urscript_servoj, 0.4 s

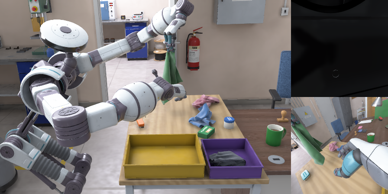R joints 134 64 -94 113 118 -36 35, 708 -107 204, -25 72 -64, 95 33 0, 50, tips 21 23 153, 30 93 154, 6 94 155. L joints 139 32 -67 71 131 -111 -65, 730 139 405, 0 0 -100, 57 82 0, 0, tips 24 -45 154, 32 -63 155, 6 -59 154. Torso joints 279. Base. Camera 621 -1490 757, -3 93 -37, 100 2 -3
servoj([2.3321, 1.1154, -1.6329, 1.9650, 2.0573, -0.6258, 0.6161]) # right
rq_move(148) # right
set_thumb([0.021, 0.023, 0.153]) # right
set_index([0.030, 0.093, 0.154]) # right
set_middle([0.006, 0.094, 0.155]) # right
servoj([2.4314, 0.5667, -1.1742, 1.2354, 2.2916, -1.9446, -1.1383]) # left
rq_move(255) # left
set_thumb([0.024, -0.045, 0.154]) # left
set_index([0.032, -0.063, 0.155]) # left
set_middle([0.006, -0.059, 0.154]) # left
set_torso([0.279])
set_base([0.000, 0.000, 0.0000])

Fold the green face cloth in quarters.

rq_move(149) # right
rq_move(254) # left
set_thumb([0.025, -0.076, 0.141]) # left
set_index([0.028, -0.041, 0.145]) # left
set_middle([0.007, -0.052, 0.149]) # left
set_base([0.000, 0.000, 0.0001])
